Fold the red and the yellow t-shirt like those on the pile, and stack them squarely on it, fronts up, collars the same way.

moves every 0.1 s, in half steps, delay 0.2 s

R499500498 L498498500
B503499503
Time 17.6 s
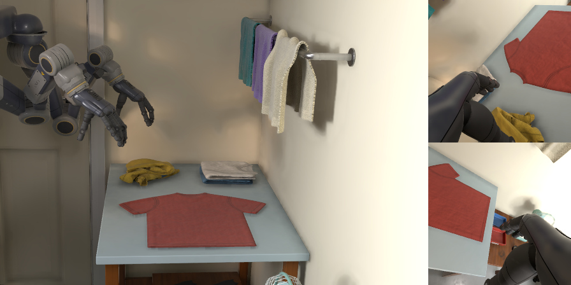C517 R432619627500600500599500484096t515488623i521606624m504606625r487607622l472604602e371612678 L440632724500600500401500516096t515512623i521394624m504394625r487393622l472396602e377642757

B512495510
R499500498 L499500496 B524491519
B536487528
B544485534
B550483539
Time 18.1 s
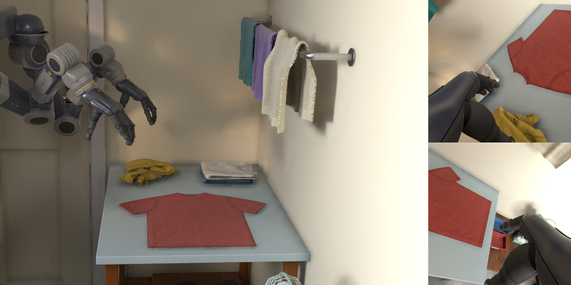C517 R439618628500600500599500488096t515488623i521606624m504606625r487607622l472604602e376612677 L443631725500600500401500512096t515512623i521394624m504394625r487393622l472396602e379642755

B552482542
B552482542
B549483539
B543485534
B534488527
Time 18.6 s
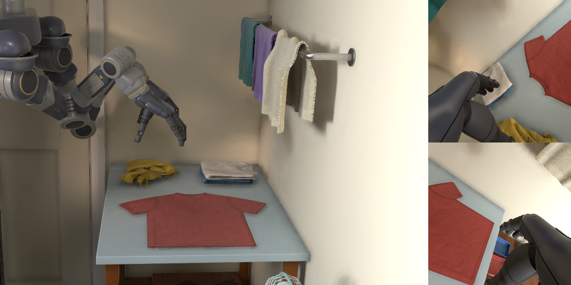C517 R476619633500600500600500505096t515488623i521606624m504606625r487607622l472604602e406612671 L464632730500600500400500495096t515512623i521394624m504394625r487393622l472396602e395642749

B523492519
B511496510
hold
hold
hold
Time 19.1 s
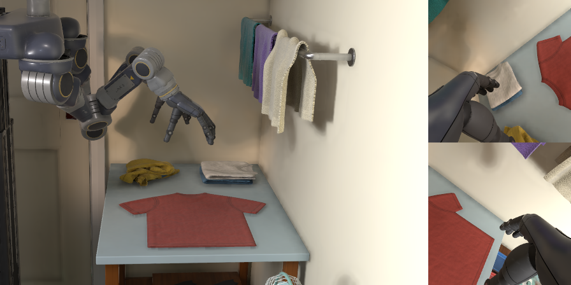C517 R489619637500600500599500511096t515488623i521606624m504606625r487607622l472604602e416612671 L470632733500600500401500488096t515512623i521394624m504394625r487393622l472396602e400642747

hold
hold
hold
hold
hold
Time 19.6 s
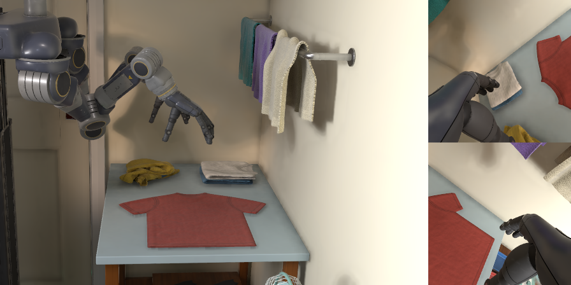C517 R489619637500600500599500511096t515488623i521606624m504606625r487607622l472604602e417612671 L470632733500600500401500489096t515512623i521394624m504394625r487393622l472396602e401642747

hold
hold
hold
R499502498
R499506498
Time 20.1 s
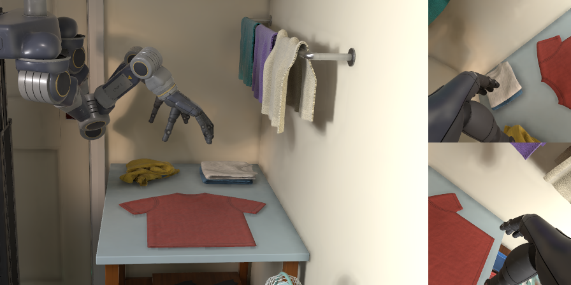C517 R489619637500600500599500511096t515488623i521606624m504606625r487607622l472604602e416612671 L470632733500600500401500489096t515512623i521394624m504394625r487393622l472396602e400642747

R498512500500502498500e492522490
R498516500499502498500e490532483
R496520499498502500500e488536481
R496524501499504498500e486540476
R496528501e482544473
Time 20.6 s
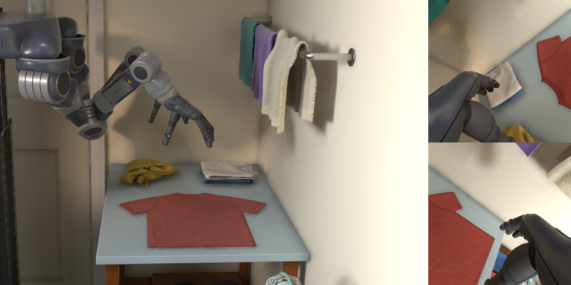C517 R489623637501600499599499510096t515488623i521606624m504606625r487607622l472604602e414618667 L470632733500600500401500489096t515512623i521394624m504394625r487393622l472396602e400642747

R496530499499502498500e482548466
R495532497499504498500e480552458
R493536494499504496500e477554451
R493538494499502496500e475554444
R492538492499502498500e477554438
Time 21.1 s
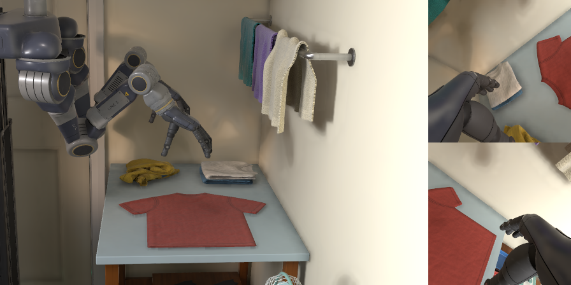C517 R488632637504600497600497507096t515488623i521606624m504606625r487607622l472604602e408632657 L470632733500600500401500489096t515512623i521394624m504394625r487393622l472396602e400642747

R490538491499502498500e477552430
R488540489501502496500e474550423
R487540486e474546417
R487538484500502498500e477538412
R487534480500502498500e479532406
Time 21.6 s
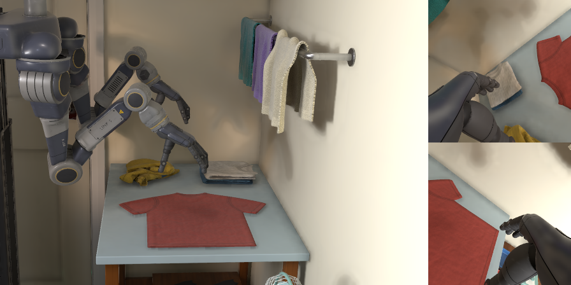C517 R485643635506600497600494505096t515488623i521606624m504606625r487607622l472604602e401646636 L470632733500600500401500489096t515512623i521394624m504394625r487393622l472396602e400642747

R485532480502500499500e481526404
R483532477e483520403
R483530477e486512401
R484526475502500500500
R484522475
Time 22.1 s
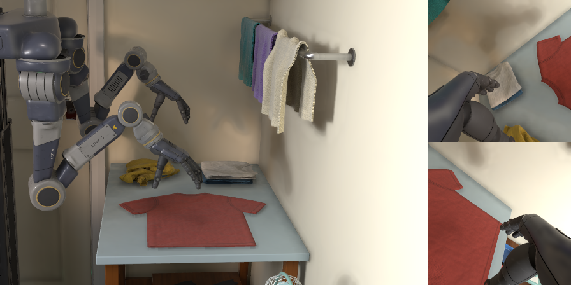C517 R482651630507600497600493505096t515488623i521606624m504606625r487607622l472604602e397652615 L470632733500600500401500489096t515512623i521394624m504394625r487393622l472396602e400642747

R484518475501500502500e495490414
R484516475503500505500e497486421
R484514475e501480422
R486512476501502502500e502478426
R487508478501502504500e505476433
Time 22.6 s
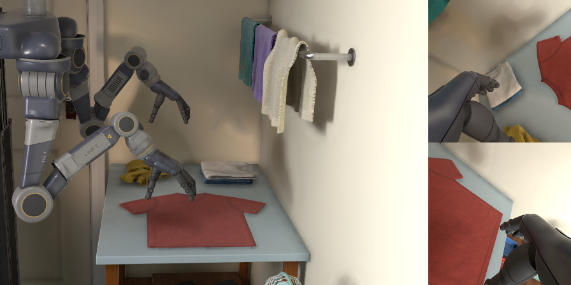C517 R478657624505600499600495504096t515488623i521606624m504606625r487607622l472604602e395650588 L470632733500600500401500489096t515512623i521394624m504394625r487393622l472396602e400642747

R487506478501502504500e505474441
R488504481e505474448
R490504483501502502500e505476456
R491502487e505478464
R493500488500500502500e505482470
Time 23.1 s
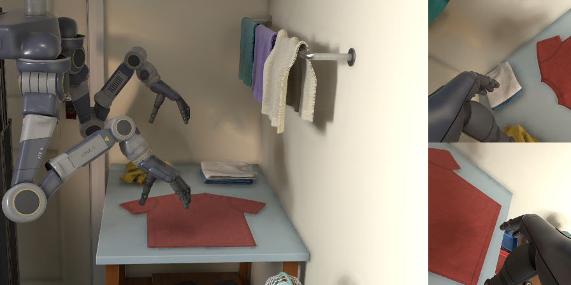C517 R475659618502600500600498503096t515488623i521606624m504606625r487607622l472604602e396643570 L470632733500600500401500489096t515512623i521394624m504394625r487393622l472396602e401642747

R494500490500500502500e505486479
R495500495e503490486
R497500497e501494494
Re502498499
hold
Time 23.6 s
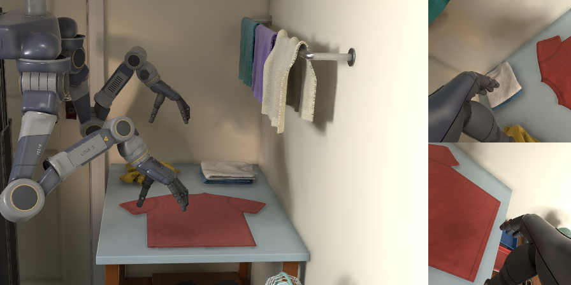C517 R474660616500600500600500502096t515488623i521606624m504606625r487607622l472604602e396639562 L470632733500600500401500489096t515512623i521394624m504394625r487393622l472396602e401642748

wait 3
R496498499
hold
hold
R496502499t500501501i500499501m500498500r500498500l500499501 L492506483500498500500t500499500i500501500m500502500r500502500l500501501
R498506500t500510501i500490501m500490500r500490500l500493504 L484514465500496500500t500490501i500510501m500510500r500510500l500507504
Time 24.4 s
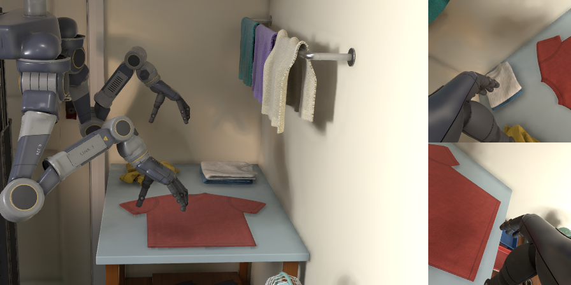C517 R473659615501600500600499502096t515488623i521606624m504606625r487607622l472604602e396638562 L470632733500600500401500489096t515512623i521394624m504394625r487393622l472396602e401642748

R498510500t500512501i500487501m500488500r500488500l500492504 L476524447500492500500t500489501i500513501m500512500r500512500l500508504
R498512500t500515501i500487500m500488500r500488500l501492504 L472530433500490500500t500485501i500514501m500512500r500512500l501508504
R499512498t500513500i500488500m500488500r500488500l501491504 L468532430500490500500t500487500i500512500m500512500r500512500l501508504
R498512500t500512500i500488500m500488500r500488500l500492503 L470534430500490500500t500488500i500511500m500512500r500512500l500508503
R498512500t500512500i500488500m500488500r500488500l500490502 L472536433500490500500t500488500i500511500m500512500r500512500l500510502
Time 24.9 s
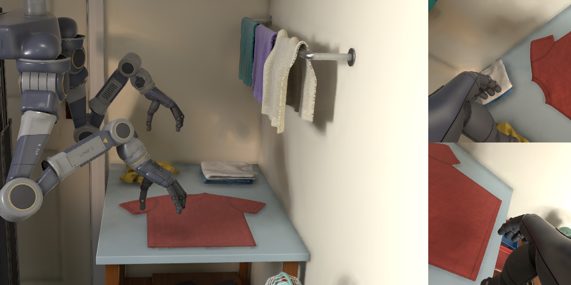C517 R473662615500600500600500502074t515503624i521591625m504593625r488593622l472595607e395638561 L465638720500600500402500482074t515498625i521410626m504407625r488407622l472404607e396648735

R498512500t500511500i500490500m500488500r500488500l500487500 L473538437500490500500t500489500i500510500m500512500r500512500l500514501
R498510500t500506500i500497500m500499500r500494500l500492500 L480530449500490498500t500494500i500503500m500501500r500505500l500508500e428508354
R498508500t500499500i500498500m500498500r500498500l500501500 L485522463500492498500t500501500i500503500m500502500r500502500l500500499e434492363
R498508501t500501500i500498500m500498500r500498500l500498500 L485520471502494500500t500501500i500502500m500501500r500502500l500502500e441482400
R498506501t501513498i500491499m500493499 L486522474502494500500t501488498i500509499m500506499l500503500
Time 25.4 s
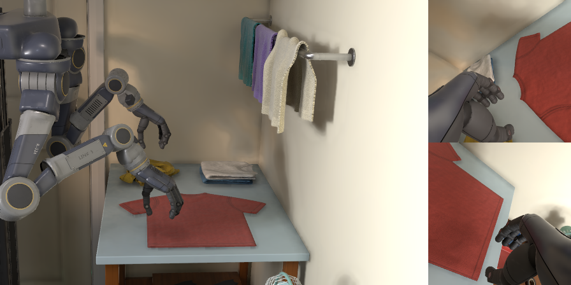C517 R473665615500600500600500502044t515518624i521576625m504578625r488577622l473579609e394637560 L459647704500600499404500474045t515483624i521423626m504423625r488423622l472421610e383653709

R500508502t500502500i500499500m500499500 L486530467500494500500t500497500i500501500m500503500
R498514501t501512498i500494499m500496499 L479542453500492500500t500493499i500504499m500503499
R498516501t499495501i500503501m500500501 L477550445500490500500t499504500i500497500m500500501e429470480
R498516500 L476554442500490500500t499503500e446482511
R498518500 L479558445500490500500e458486518
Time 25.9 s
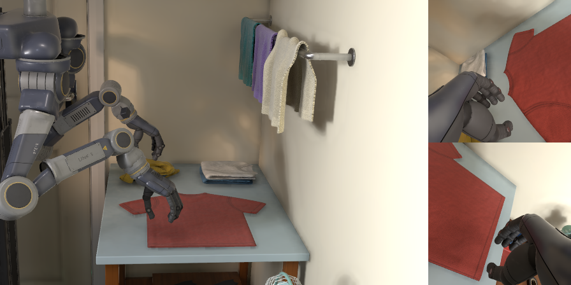C517 R473669615500600500600500502031t516526623i521570625m504574625r488575622l473577609e393636560 L454656692500600500406500467035t515477624i521429625m504426625r488425622l472423609e361644689

R500520502i500502500 L482562450500488500500e465484508
R500518502 L486556459498490500500e473486499
R498514501 L489544470498492500500
R498508501 L492528483500494500500
L496512493
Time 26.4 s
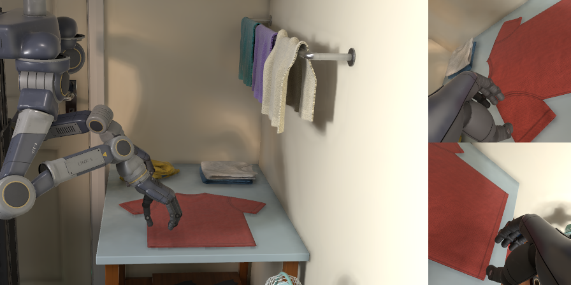C517 R473673615500600500600500502040t515519625i521574626m504574626r488575622l473577609e392636559 L450671680500600500409500458040t515481624i521426625m504425626r488425622l472423609e353641691

hold
hold
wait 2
L499498504
R500498502
hold
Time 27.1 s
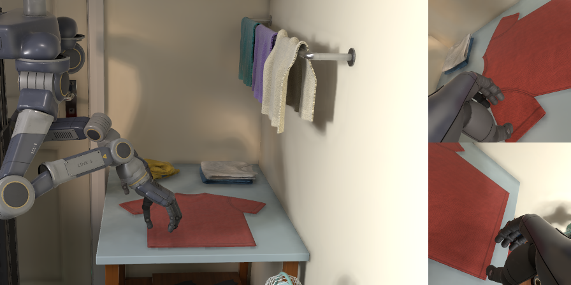C517 R473675615500600500600500502040t515519625i521575626m504574626r488575622l473577609e391636559 L449674677500600500410500456040t515481624i521426625m504425626r488425622l472423609e352641691

hold
hold
R498506501 L497506503500498500500
R500512502 L497512503
R500518502e504498499 L497520503500496500500
R499524504500500502500e503500497 L497524505500494500500
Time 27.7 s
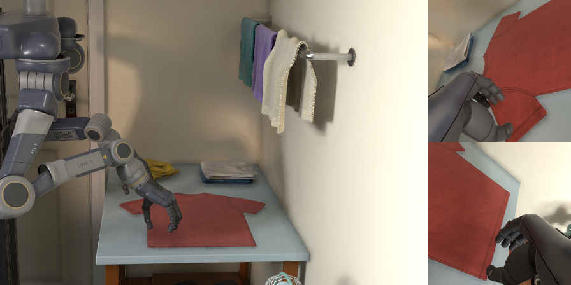C517 R473675615501600500600499502040t515519625i521575626m504574626r488575622l473577609e391636559 L449675678500600500411500455040t515481624i521426625m504425626r488425622l472423609e352640691

R499526504 L499526506500492500500
R499526504 L499526504500492500500
R500526502 L499526504500494500500
R498526501 L497526503500496500500
R498520500 L498522501
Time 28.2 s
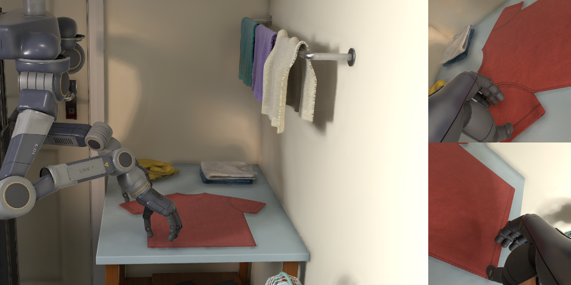C517 R473683616500600500600500502040t515519625i521575626m504574626r488575622l473577609e391636560 L449683679499600500414500450040t515481624i521426625m504425626r488425622l472423609e351640691

R498514500 L498514501499498498500
L500506502
Rm500501500 L498504500500500500500
Lm500500499
R500504500 Lt501500501
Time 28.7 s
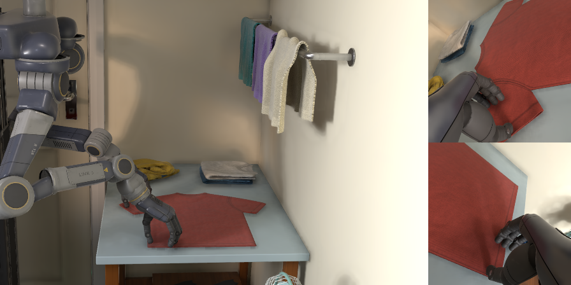C517 R473686616500600500600500502040t515519625i521574626m504574625r488575622l473577609e391636560 L448686679501600500414501448040t515481624i521426625m504426626r488425622l472423609e351640691

Rt500505500i500495500m500496500r500495500l500496500 Lt501496501i500503501m500505500r500504500l500504500
R500504500t500506500i500494500m500495500l500495500 L500502502i500504500m500504500r500505500l500505500
R502504500r500495500l500495500 L503502503t500495500i500505500m500504500r500505500l500505500
R504504501t500505500i500494500m500495500r500495500l500495500 L505504505t500494499i500506499m500505500r500505500l500505500
R504504501t500505500i500494500m500495500r500495500l500495500 Lt500494499i500505500r500505500l500505500
R502504500t500505500i500494500r500495500l500495500e507500498 L503502503t500495500i500505500m500504500r500505500l500505500
